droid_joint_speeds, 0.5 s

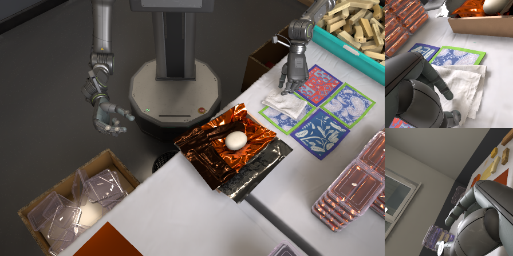R joints 21 9 105 48 -31 66, 736 -132 945, 41 89 18, 91 -42 0, 17, tips 18 31 148, 18 80 149, 7 52 89, -12 48 79, -26 46 71. L joints -13 74 133 48 -60 52, 444 470 781, 2 -14 -99, -99 -11 0, 10, tips 18 -35 148, 18 -75 149, 7 -52 89, -12 -48 79, -25 -46 71. Torso joints 596. Camera 1337 61 1842, -55 2 -84, 1 100 2

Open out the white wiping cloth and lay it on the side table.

[0.00, 0.00, 0.00, 0.00, 0.00, 0.00, 0.86, 0.000, 0.000, 0.000, 0.000, 0.000, 0.000, 0.000, 0.000, 0.000, 0.000, 0.000, 0.000, 0.000, 0.000, 0.000, -0.02, 0.01, -0.01, 0.01, 0.03, 0.00, 0.91, 0.000, 0.000, 0.000, 0.000, 0.000, 0.000, 0.000, 0.000, 0.000, 0.000, 0.000, 0.000, 0.000, 0.000, 0.000, 0.000]
